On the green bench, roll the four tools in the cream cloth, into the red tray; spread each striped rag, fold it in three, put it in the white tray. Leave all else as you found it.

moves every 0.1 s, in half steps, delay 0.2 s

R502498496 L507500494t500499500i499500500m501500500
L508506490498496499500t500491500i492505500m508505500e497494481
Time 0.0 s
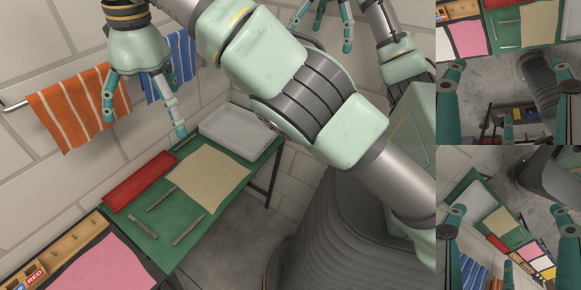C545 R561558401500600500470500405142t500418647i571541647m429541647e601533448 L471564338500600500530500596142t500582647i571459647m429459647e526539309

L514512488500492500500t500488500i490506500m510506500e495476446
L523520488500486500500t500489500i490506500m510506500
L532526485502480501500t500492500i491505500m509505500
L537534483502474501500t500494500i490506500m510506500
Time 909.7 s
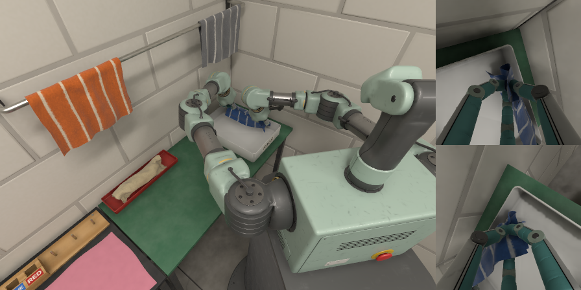C545 R550678465532585542449553432000t500494647i506500646m491507649e598625418 L512675493523585548537447576003t500509647i508494646m493493648e479615397

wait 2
R502500496 L502500494
R502504496 L500506494
R500510494 L499512491
R499514491 L496514490
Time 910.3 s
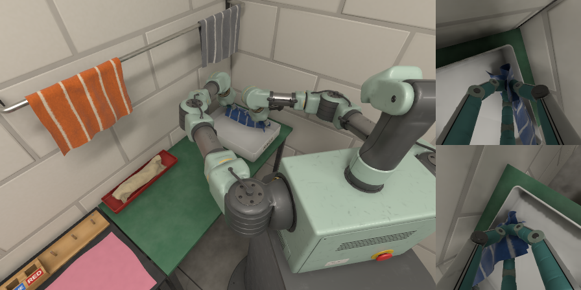C545 R550679465532585542449553432000t500494647i506500646m491507649e598625418 L512676493523585548537447576003t500509647i508494646m493493648e479616397

R495516487502500501500 L495514487e497510497
R493514486 L490514483501500498500e491504496
R490510483503500499500 L488512477503500499500e479506489
R489508480 L487508475e475508487
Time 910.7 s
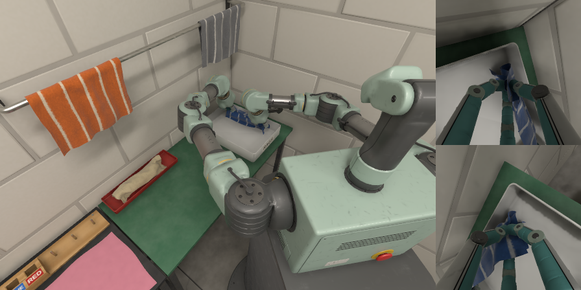C545 R549682463532585543449553432000t500494647i506500646m491507649e598627417 L511679492523585548537447576003t500509647i508494646m493493648e477617396

R488508477503500499500 L485510474503500499500e475510487
R490508478503500499500 L487510475
R490510478503500499500 L486510477503500499500
R490512478503500497500 L489512476503500499500
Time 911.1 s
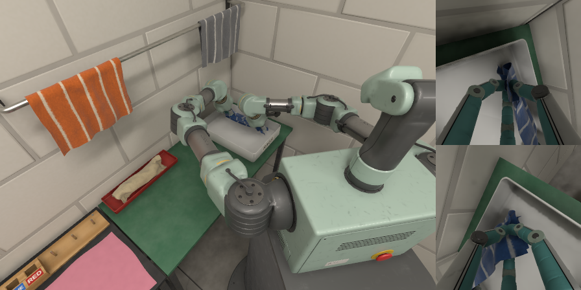C545 R547683460533584544450555433000t500494647i506500646m491507649e596628416 L508682488524584549536445575003t500509647i508494646m493493648e472617393

R489512480 L486512477503500499500
R489510480503500497500 L487512475503500497500
R491510481 L486512477
R489510480503500499500 L488514477503500499500
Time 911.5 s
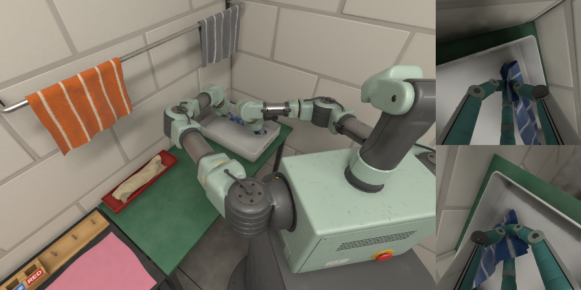C545 R544686457534583545451557434000t500494647i506500646m491507649e593629415 L505684484525583550536444575003t500509647i508494646m493493648e467618390

R491512481503500499500 L490516478503500499500
R491512481 L490516478
R491512481 L489516480503500499500
R489512480 L489514480
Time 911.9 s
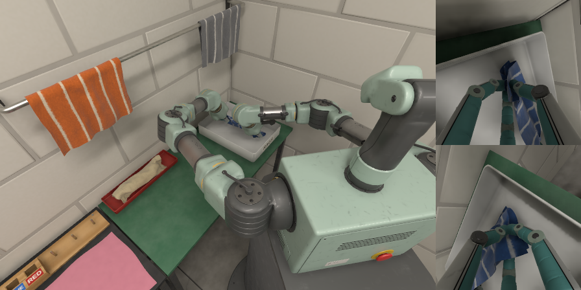C545 R542689455535581547451558435000t500494647i506500646m491507649e591631414 L503687481525582552535442574003t500509647i508494646m493493648e462619387

R489514480503500499500 L489516480
R491512481 L490516478502500501500
R493510482 L491514479
R493508482 L491512481
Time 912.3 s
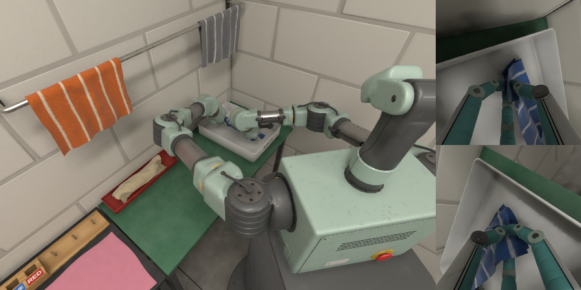C545 R540691452535581547451559435000t500494647i506500646m491507649e588633412 L501691478526581552535442573003t500509647i508494646m493493648e459621385

R494506484 L492508484
R495504487 L494506489
hold
hold
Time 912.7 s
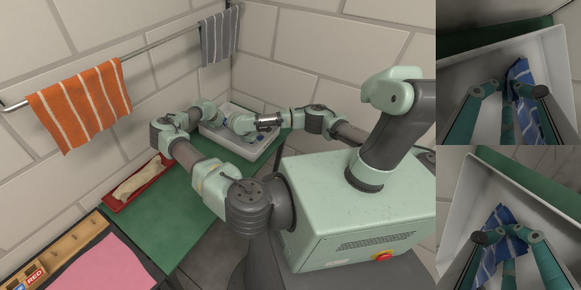C545 R538693449535581548452559436000t500494647i506500646m491507649e587634411 L499693476526581553535441573003t500509647i508494646m493493648e457622383

hold
R503498497
hold
hold
R503498497
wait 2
Rt500528478i466484468m538476464 Lt500471479i469520470m534522465
R503496497t500510490i484494486m520487483 Lt500488490i485510487m517512484
Rt500487498i508508498m495501496 L504494495t500510498i507498498m493498496
Rt500482500i517514501m485507499 Lt500518500i516493501m484493499
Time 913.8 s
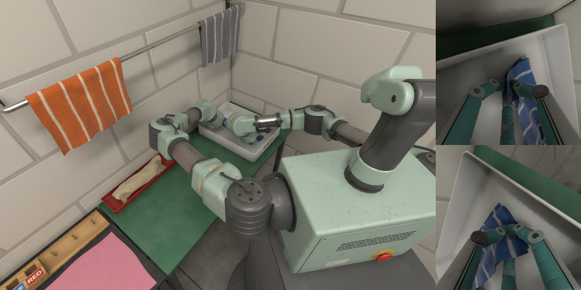C545 R538693449535581547452559435000t500493647i507500646m491507648e586634411 L498693476526581553535441573003t500509647i508494645m493494648e457622383

R503494497t500479501i519515502m482509499 Lt500519501i518490502m482491500
Ri516512503 L502494496i514492503
R502494496t500495500i506504501m494503500 Lt500504500i505497501m494497501
R502494496i500500501m499500500 Lt500499500m499500501
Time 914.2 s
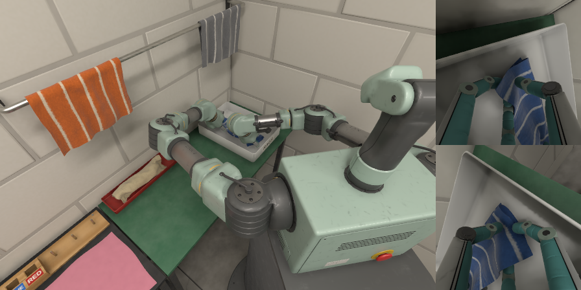C545 R538693449535581547452559435034t500474646i521512646m479512646e587634411 L499693475526581553535441573034t500526646i522488646m479488646e457622383

R502494496498502499500t500502500i498499500m501499501
R502494496 L502494496
R502494494497500501500 Li499500500
R500494494 L500494494497500501500
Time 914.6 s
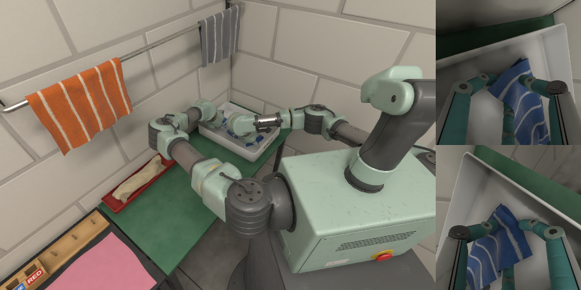C545 R538693449536581547451559435040t500472646i524514647m476514646e586633411 L498693475526581553535441573039t500527646i524486646m476486647e457622383

R499494491498500504500 L500494494
R496494490497500503500 L499494493497500503500
R494494489 L499494493497502503500
R495494487497500503500 L498494490497500503500
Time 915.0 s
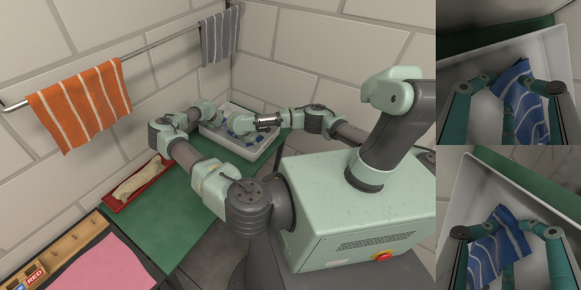C545 R537693448535582546451558435039t500473646i523514647m476514647e586633411 L498692475525582552535442574039t500527646i523486646m476486647e456621382

R495492487497500503500 L496494490495500502500
R497492488496500505500 L497494488494500504500
R496490490494500504500 L495492487494500504500
R497490488493500506500 L495492487494500504500
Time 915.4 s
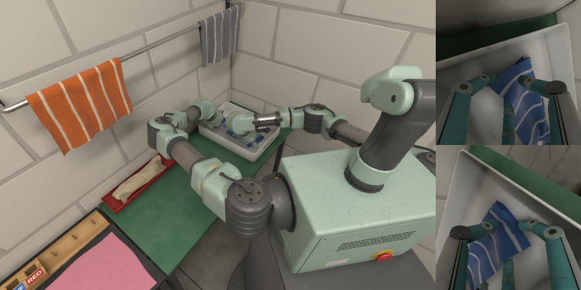C545 R536692446533583544450555433039t500473646i523514647m476514647e586633411 L497692474524583550536445575039t500527646i523486646m476486647e456620382

R495490487493500506500 L495490487492500503500
R495488487494500504500 L497488488492500503500
R496486490497500503500 L496484490
R496482490497500503500 L498480490
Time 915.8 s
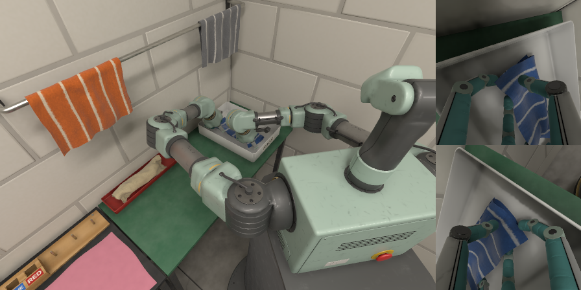C545 R535691444531586540448551431039t500473646i523514647m476514647e586632412 L496691472522586546538449577038t500527646i523486646m476486647e456618382

R498478490 L496476490497500501500
R498472490 L498472490e498482499
R499468491 L498468490
R498466490499500502500 L498468490499500502500
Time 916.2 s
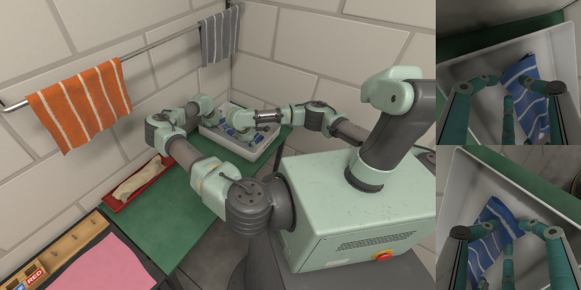C545 R533688443530587539448549430039t500473646i523514647m476514647e586629412 L495688470522587544538450578038t500527646i523486646m476486647e455616382

R498466490500500500500 L498466490
R498464490 L498464490502500501500
R500464489503500497500 L498462490503500499500
R501460487 L500460489503500497500
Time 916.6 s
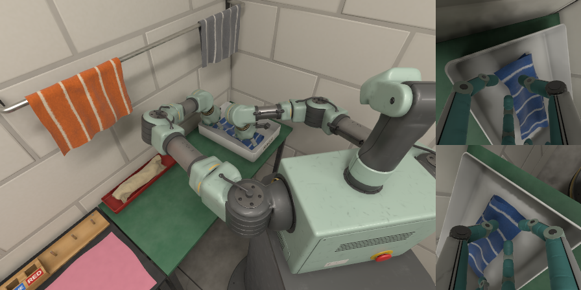C545 R533683442529587539448549430039t500473646i523514647m476514647e585625413 L494683469521587544538451578038t500527646i523486646m476486647e453612380

R501458487503500497500 L501458487503500497500
R501456487503500497500 L502456486505500498500
R502454486503500497500 L504454486
R502454486 L504456486503500499500
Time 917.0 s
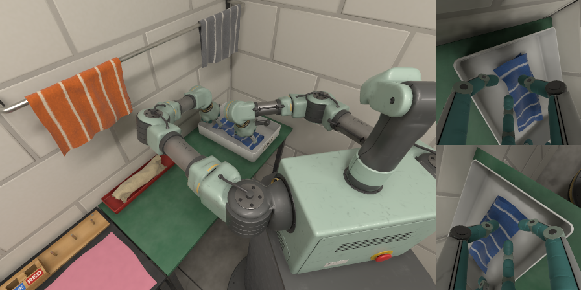C545 R532677440531586541448551431039t500473646i523514647m476514647e584619413 L493677468523586546538449577038t500527646i523486646m476486647e451609378

R503468488503500499500 L502466490503500499500
R502482494 L503480493
hold
R503496499
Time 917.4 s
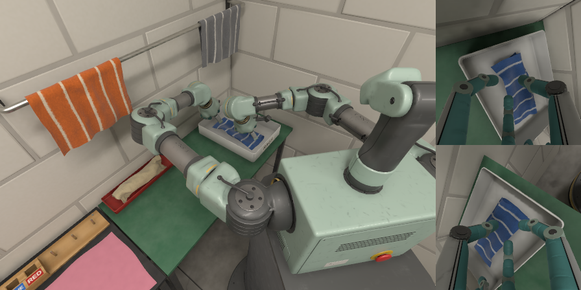C545 R532671439532585542449553432039t500473646i523514647m476514647e584613413 L493670466523585548537447576038t500527646i523486646m476486647e449607376

hold
Rt500495500i504502500m496502500 Lt500504500i504498500m496498500
R504494500503498499500t500487500i511506500m489506500 L502494496503498499500t500513500i511494500m489494500
R508490501507494499500t500487500i512506500m489507500 L502490494507496499500t500513500i512494500m489493500
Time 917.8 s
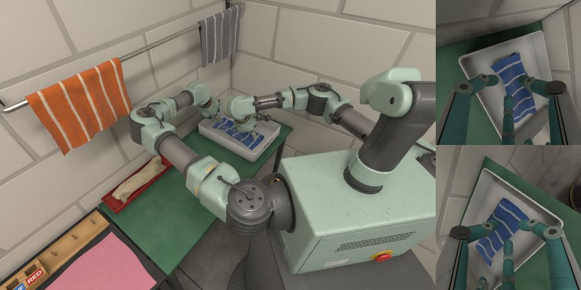C545 R532670439532585542449553432040t500472646i524514647m476514647e584613413 L493670466523585548537447576040t500528646i524486646m476486647e449607375

R511484505512490497500 L501486492512492498500i509495500
R514480508518486494500 L503482488517490496500t500504500e483494480
R517478511520484493500e513502505 L504478486521488496500e488496488
R519474512523482492500e514502508 L502474486524488495500
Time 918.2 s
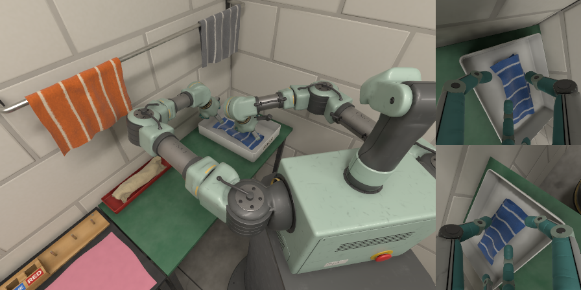C545 R534668440531581550455559433065t500460646i535520647m465520647e585612414 L493668465522581555533441574065t500541647i535480646m465480647e447606373

R519474512523480492500 L504474484525488493500
R518474514524480490500 L503474484525486493500
R517472516525480491500 L504472484525486493500
R517474516525480491500e517490507 L504474484525486493500
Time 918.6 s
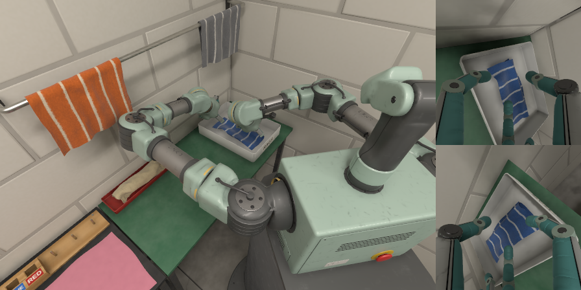C545 R536664443529573563464569437066t500459646i536520647m465521647e588611415 L493664463521572566526431568066t500541647i535480646m465479647e442607368

R518474514525478491500e521480507 L506474485526486494500
R518474514524478490500e521480507 L506474485526486494500
R517476516524480490500e523492507 L506476485526486496500
R516472518524480490500e525500508 L506472485525486493500
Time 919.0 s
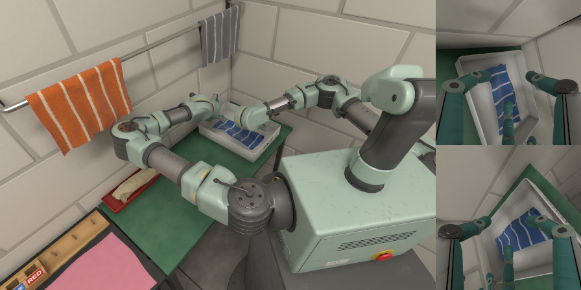C545 R538660446523561576476579444066t500459646i536520647m465521647e592607416 L493660462517561578518421558066t500541647i535480646m465479647e439612363

R515474517525480493500e527506509 L508472486525486493500
R517476516525480493500e528514510 L507476483525486493500
R515474515525480491500 L509474484526486496500
R515474515524480490500 L509474484526486496500
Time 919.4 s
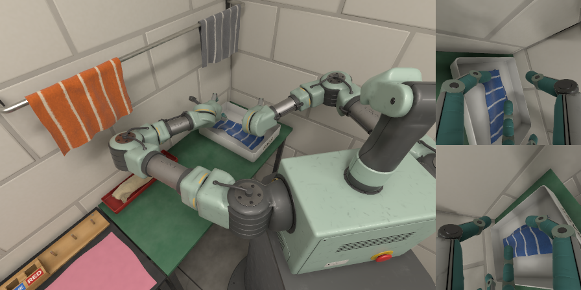C545 R541656450516548586486588454066t500459646i536520647m465521647e596606418 L494656460512548587510412547066t500541647i535480646m465479647e437618360

R515476517524480490500 L511474485526486494500
R512474518525480493500 L508474486526486494500
R510474524525480497500 L505472489527486498500
R503474529527480503500 L501472492526484505500
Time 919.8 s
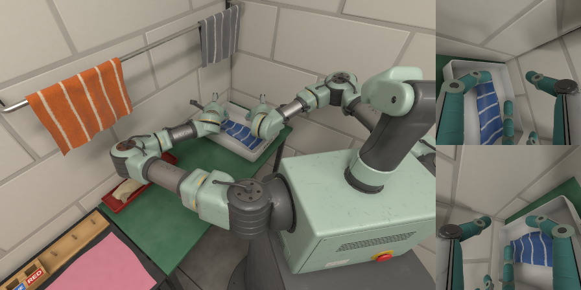C545 R542651454506533594497595467066t500459646i536520647m465521647e601608419 L495651457505532594502405532066t500541647i535480646m465479647e437624359

R500476537526482506500 L500468496526482506500
R494476541527482507500e530510506 L497468497527482507500
R492474544527482507500 L497468497527482507500
R490474544527480507500 L498470495527482509500
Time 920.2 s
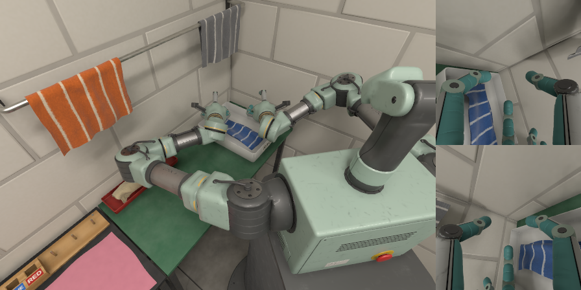C545 R542647460497520598497598480066t500459646i536520647m465521647e607609420 L494646457496519598503402520066t500541647i535480646m465479647e439629360

R489472541527480509500 L502468496527480509500
R489474541527480509500 L502468496527480507500
R489474541527480509500 L503470497527482507500
R489474541527482507500 L503470499527482507500
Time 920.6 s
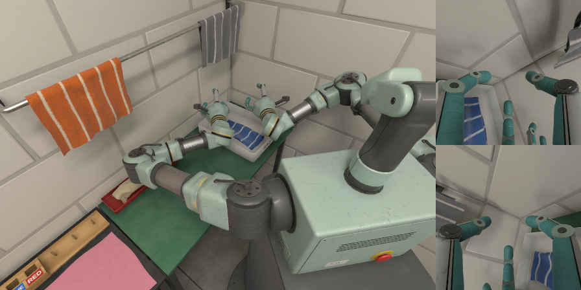C545 R539642469483501599493600497066t500459646i536520647m465521647e610608421 L493640456483501599506400502066t500541647i535480646m465479647e442636363

R487474540527482507500 L504470500527482509500
R486476539527482509500 L504470500527480509500
R486474539527480509500 L504470500527480509500
R486474539525480508500e497514501 L506470500527482507500
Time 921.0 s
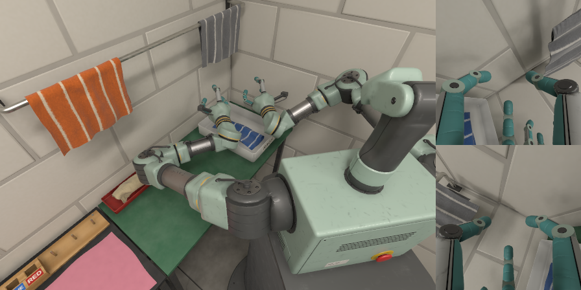C545 R537638475475487596489599511066t500459646i536520647m465521647e610607421 L493636457474487596511401489066t500541647i535480646m465479647e447641366

R486474539526480506500e501526503 L506468500527482507500
R484476539526482506500e503538503 L508468501527482509500
R484474539527482507500e498540499 L510468502527482509500e524512521
R482476538527482509500e492544499 L510472502527482509500e540520530
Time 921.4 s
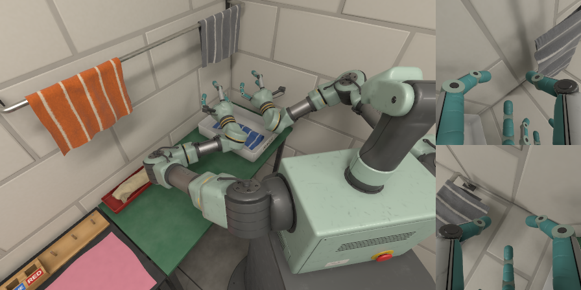C545 R533634483465471589483595524066t500459646i536520647m465521647e611609421 L493630457465471589517405475066t500541647i535480646m465479647e453646370

R481474540527482509500e486544496 L510470502527480507500
R480476537527480509500e476542494 L512470503527480507500
R482474533526482506500e474542494 L511470505526482506500
R482478527524484506500e467538490 L509472504523486507500
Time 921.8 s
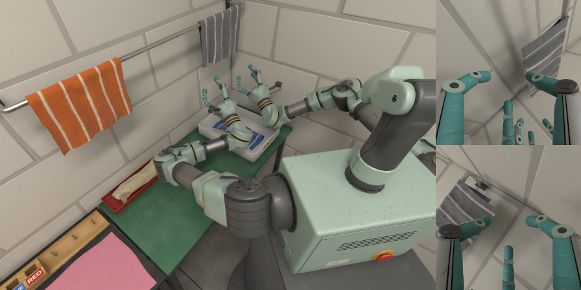C545 R529629490457454578474589538066t500459646i536520647m465521647e609617421 L495625457456454577526411462066t500541647i535480646m465479647e460649375

R486480522517488505500e469536491 L507476503517488505500
R489486517514490504500 L506480500514490504500
R496488509
R499494502 L505494498504498502500
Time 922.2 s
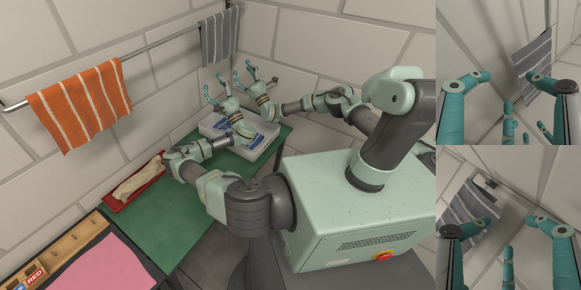C545 R526626494453445570469584545066t500459646i536520647m465521647e605622419 L495621458453446569531416455066t500541647i535480646m465479647e465650379

hold
hold
L501496498
hold
hold
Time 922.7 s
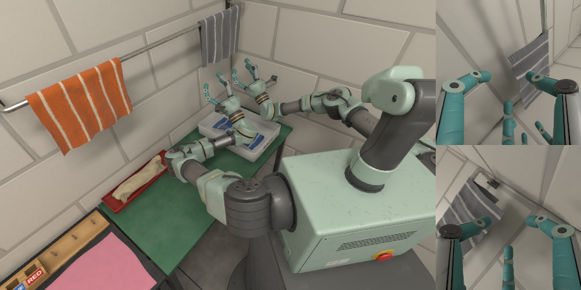C545 R526626495452444568468583546066t500459646i536520647m465521647e604623419 L496621458453444568532417454066t500541647i535480646m465479647e465651379

L501496498
R502496496 L500494500
hold
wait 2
R492490499 L493492497502498501500
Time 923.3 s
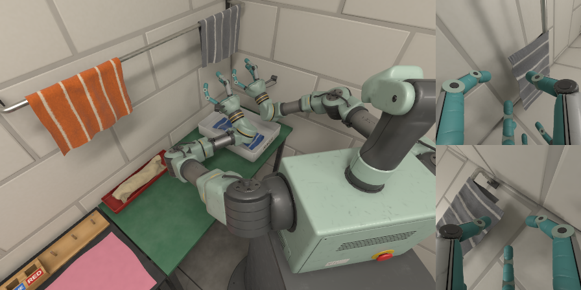C545 R525626495452444568468583546066t500459646i536520647m465521647e604622419 L495620458453444568532417454066t500541647i535480646m465479647e465650379

R483484499 L483488495502496501500
R473480502502498501500 L474484494
R473480502 L472484495500496500500
R473482502 L474482495500496500500
R475482503 L476482496500494500500
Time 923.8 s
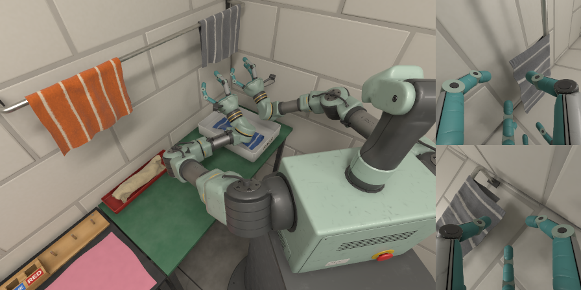C545 R522624495452444568468583546066t500459646i536520647m465521647e600622418 L492619458451444567533417454066t500541647i535480646m465479647e463649378

R477480503 L479482498
R479480504e470514489 L478482500500496500500
R479480504500498500500 L478482501500496500500
R478482506 L478480501500496500500
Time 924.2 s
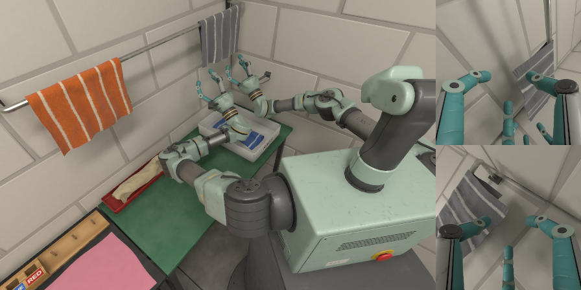C545 R517621497452444567468583546066t500459646i536520647m465521647e595622417 L487616458450444566534417455066t500541647i535480646m465479647e461648377

R476480505 L477480503500496500500
R476482505 L479480504500496500500
R483482504 L483482504500496500500
R488482502t500504500i496498500m504497500 L488482502500496500500t500496500i496502500m504503500
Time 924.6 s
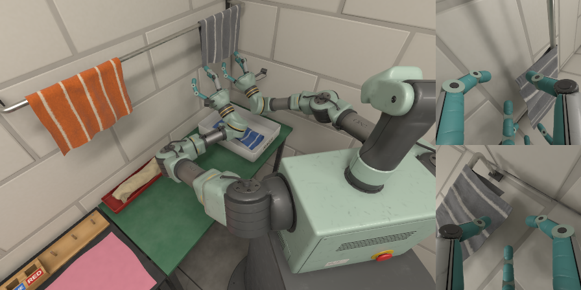C545 R513618498451444567467583546066t500459646i536520647m465521647e590624415 L483614459448444564535417456066t500541647i535480646m465479647e459646377

R497480501i495498500 L496480500t500495500m505503500
R503478499t500504500i495498500m505497500 L502478501t500495500i496502500
R507476499t500504500i495497500m505497500 L506478500t500495500i496502500m505503500
R509476499t500504500i495497500m505497500 L507478503t500495500i496502500m505503500
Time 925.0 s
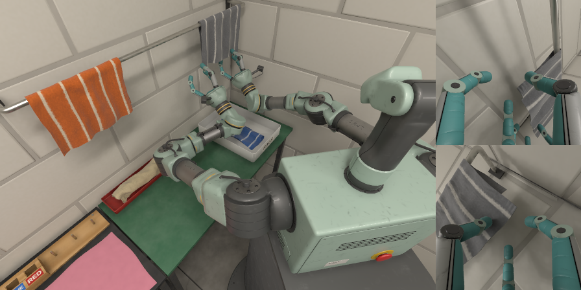C545 R510616499451444567467583546059t500463646i533519647m468519647e587623414 L481611459447444563536417457059t500537647i533481647m468481647e458644377

R509476499t500504500i495497500m505497500 L509478504t500495500i496503500m505503500e506486511
R511478500t500504500i495497500m505497500e502502501 L511480505t500495500i496503500m505503500e507484514
R511480500t500504501i495497500m505497500 L511482505t500495500i496503500m505503500
R510484502t500504501i495497500m505497500 L511486505t500495500i496502500m505503500
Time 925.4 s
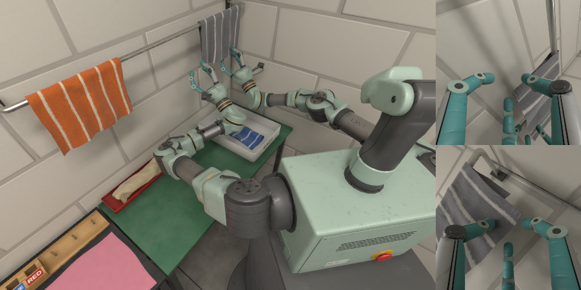C545 R511612500451444567467583546046t500468646i526515647m474515647e588621415 L482607460447444563536417457046t500531647i528484646m474485647e459642378

R511488500500498500500t500505500i495497500m505497500 L511488505t500495500i496502500m505503500
R511490500t500506500i495497500m505497500 L510492502t500495500i496502500m505503500
R512492498t500506500i495497500m505497500 L510492502t500495500i496502500m505503500
R510492498t500506500i495497500m505497500 L510492502t500495500i496502500m505503500
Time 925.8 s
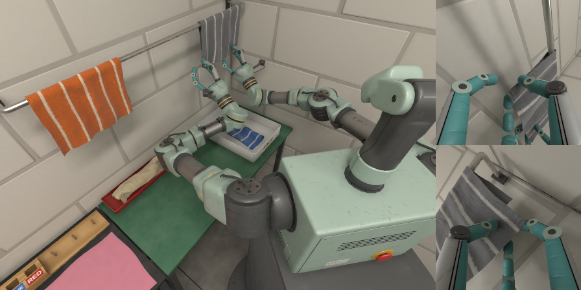C545 R512610501451444567467583545034t500473647i521512647m479512647e590620415 L483606462447444563536417457034t500525647i523487646m480488647e460641380

R510492498t500506500i495497500m505497500 L511492505t500495500i496502500m505503499
R510492498t500506500i495497500m505497500 L511494505t500495500i496502500m505503499
R510492498t500506500i495497500m505497500 L512494503t500495500i496502500m505503500
R512494498t500506500i495497500m505497500 L512494503t500495500i496502500
